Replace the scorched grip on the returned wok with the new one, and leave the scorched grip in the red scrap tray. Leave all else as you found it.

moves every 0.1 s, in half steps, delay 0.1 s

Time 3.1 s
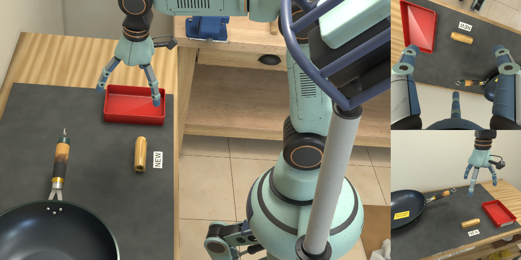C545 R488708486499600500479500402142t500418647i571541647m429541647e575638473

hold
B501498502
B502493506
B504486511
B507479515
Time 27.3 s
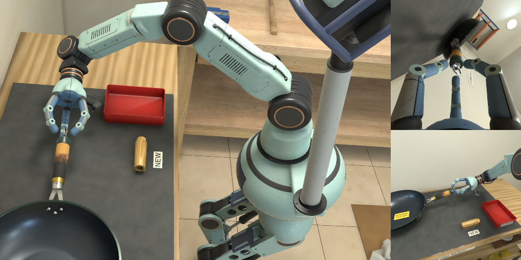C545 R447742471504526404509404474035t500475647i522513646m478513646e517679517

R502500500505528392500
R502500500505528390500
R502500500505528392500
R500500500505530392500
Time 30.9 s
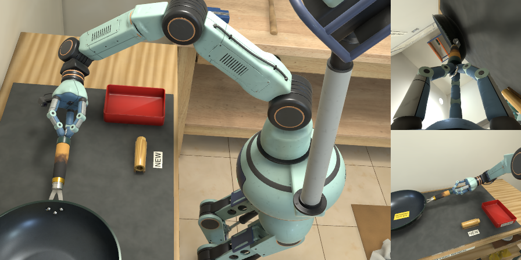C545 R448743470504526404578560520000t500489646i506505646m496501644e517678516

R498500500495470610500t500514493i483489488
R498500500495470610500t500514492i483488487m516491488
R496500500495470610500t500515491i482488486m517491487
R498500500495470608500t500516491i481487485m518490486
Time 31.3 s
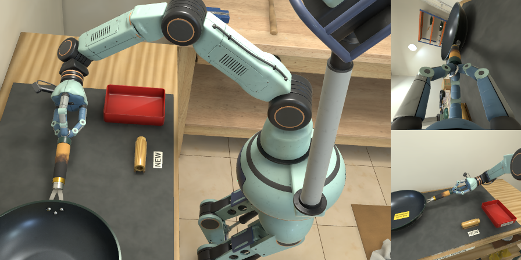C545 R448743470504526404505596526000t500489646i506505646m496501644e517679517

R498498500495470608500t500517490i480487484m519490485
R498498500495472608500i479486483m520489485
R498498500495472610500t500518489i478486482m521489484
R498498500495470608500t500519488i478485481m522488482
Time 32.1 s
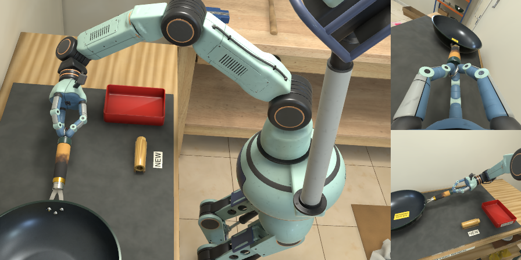C545 R447742470504526404400495494000t500489646i506505645m496501644e517679516

R500498498495470610500
R502498498495472610500
R504498498495472610500
R504498498495470608500
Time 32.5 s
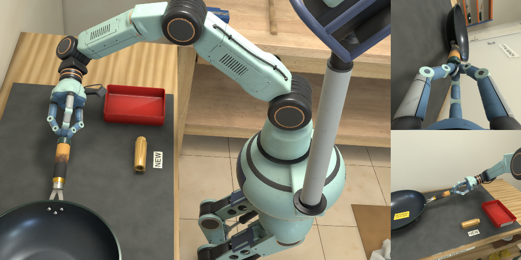C545 R447742470504527404439424477000t500489646i506505645m496501644e517678516

R502500500495470608500
R502500500495470608500
R502500500495472604500i478485482m521489483
R502500502495478584500t500511492i486490488m513493489
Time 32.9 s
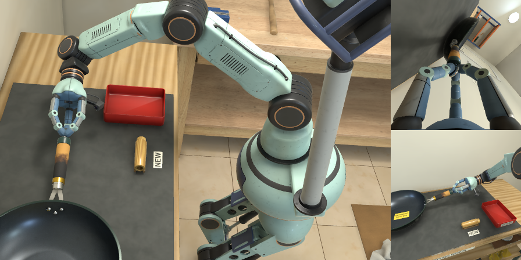C545 R448741470504527404518405474000t500489646i506505645m496501644e518678516

R502500504497484558500t500497498i503500497m496503498
R501500506498492530500t500487501i515507501m483511502
R499498508t500484503i516507502m482512503
R500500506500500502500t500486503i515507503
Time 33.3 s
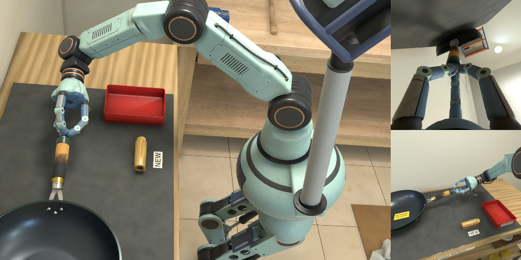C545 R448741471504526404561423481005t500487644i509507644m493503643e518677517

Rt500495501
Ri503501500
hold
R500500500500500494500i499500500
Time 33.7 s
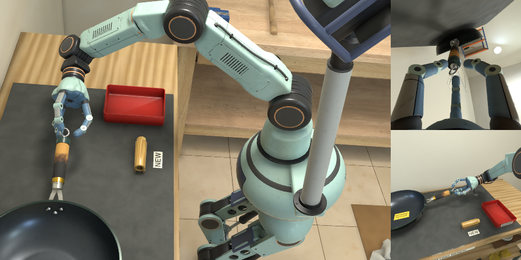C545 R448741471504526404562424481036t500474647i523513647m478513646e518677517

R500500500500506472500
R498500500502514446500
R498500500503522420500
R498502500504528402500
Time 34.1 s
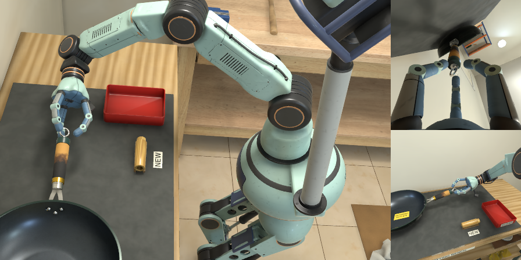C545 R448741471504526404544413478035t500474647i522513647m478513647e518678517

R498502500505528394500
R498500500503528392500
R498500500503530392500
R500500500505530390500
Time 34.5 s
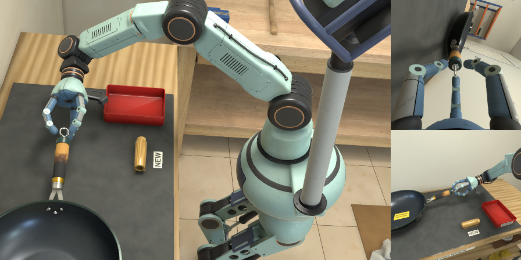C545 R448741471504526403467409474035t500474647i522513647m478513647e517678517

R500500500505528394500
R500500500503528392500
R500502500503528392500
R500500500505530392500
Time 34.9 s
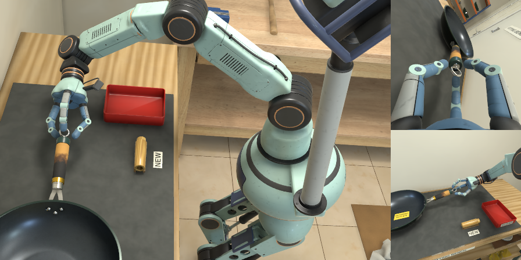C545 R448741471504526403407464487035t500474647i522513647m478513647e517678517

R500500500505530390500
R500500500505528392500
R498500500505530392500
R500500500505530394500
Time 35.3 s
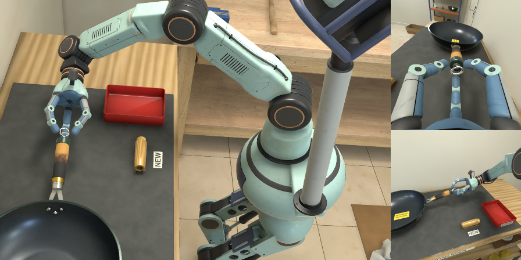C545 R448742471504526404410544509035t500474647i522513647m478513647e518678517

R500500500503528392500
R500500500503530390500
R500500500505530392500
R500500500505528394500
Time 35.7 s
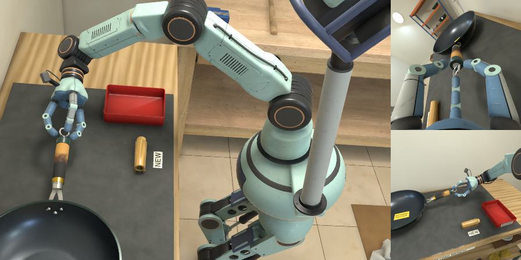C545 R447742471503526404473593524035t500474647i522513647m478513647e518678517

R500502500505528392500
R500502498505530390500
R500502496505530390500
R498502496505530390500t500506500i496497500m504498500
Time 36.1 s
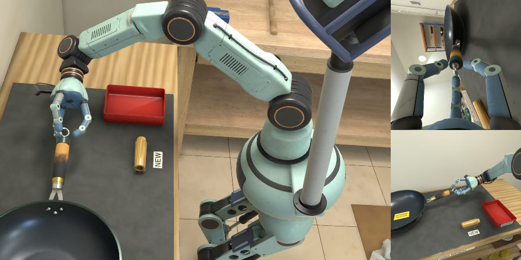C545 R448742471504527404553581525035t500474647i522513647m478513647e517678517

R498502498505528394500
R500502498505528396500t500506500i495497500m504498500
R500504498503524414500t500506500i495497500m504497500
R500504498503518436500t500506500i495497500m504497500
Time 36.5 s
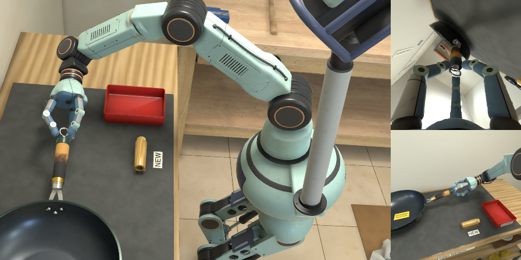C545 R447742471504527404598516509027t500480647i518511647m481511647e517679516

R498502498501508466500t500506500i495497500m504497500
R498500500501502490500t500506500i495497500m505498500
R500500500t500506500i495497500m505498500
R502500500500500500500t500506500i495497500m505498500
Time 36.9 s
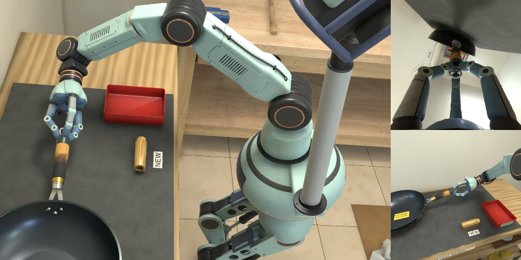C545 R447743470504526404599487501014t500487647i513508647m485508647e517679516

R500500500500500502500t500501500i495497500m505497500
R500500500498494524500t500500499i495497500m505497500
R500498498498486552500i498499499m505496499
R498498498497478580500i499500499m506496499
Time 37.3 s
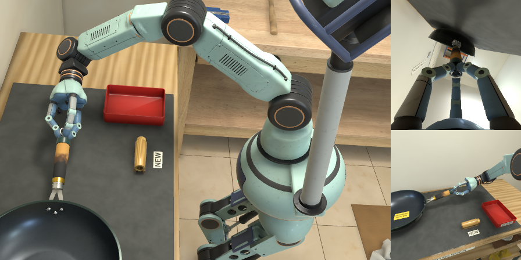C545 R447743470504526404600494503007t500488648i509505648m489507648e517679517

R498498496496472600500t500503498i496499498m503498498
R498498496495470606500t500511495i486493493m511493493
R498498496495470610500t500518490i476488484m520488485
R500496496495470612500t500523486i471485478m528484478
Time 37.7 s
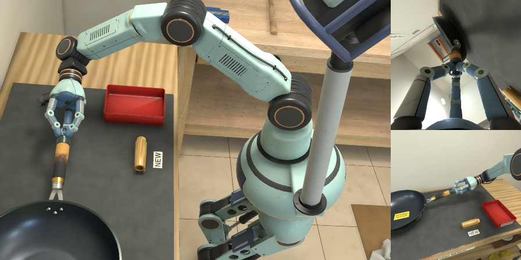C545 R447742470505527404580557520006t500488647i508503647m490506647e517679516

R500496496495470612500
R500496496495470610500t500518489
R500496496493470612500t500516490i475486479
R502496496493470610500
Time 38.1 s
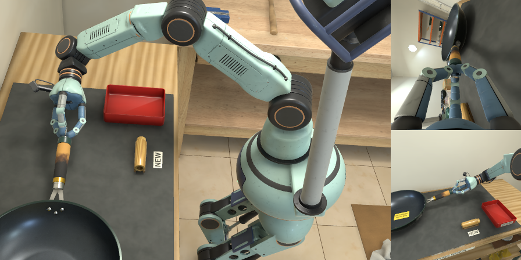C545 R447742470505527404507596528000t500495644i505503646m488504648e517679516

R502498496495472610500
R502498496495470612500
R502498496493470610500
R502500496493470610500
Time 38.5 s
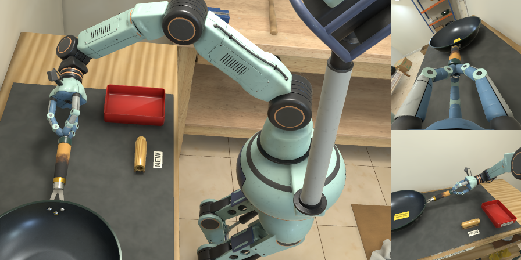C545 R447741470505527404430570516000t500495644i504503646m488504648e517678516

R502502498493470610500
R504502498495470610500
R502502496495470610500
R502502498493470612500
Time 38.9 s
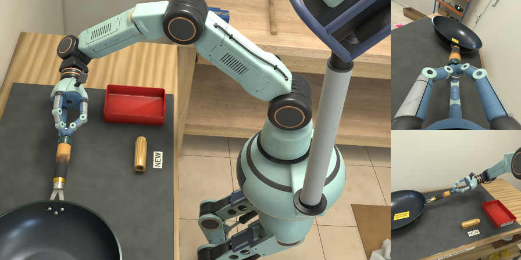C545 R448741470504527404400497495000t500495644i504503646m488504648e518678516

R502504500493470610500
R502504500495470608500
R500502502495470608500
R500502504495468610500
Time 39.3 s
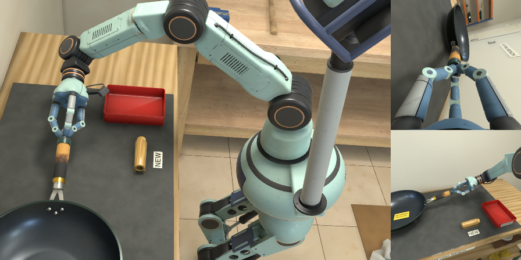C545 R448742471504527404437426477000t500495644i504503646m488504648e518677516

R500502504495468610500
R498502506495470608500
R498502506495470608500
R498500504497476588500
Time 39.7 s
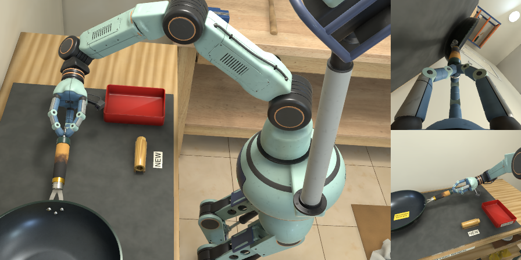C545 R448742471504527404516405474000t500495644i504503646m488504648e518678517

R498498506497482562500i477485480m530486478
R499498508499490534500t500508494i487489487m523491484
Rt500489500i507501498m505505494
R500498506t500476502i524510501m490515498
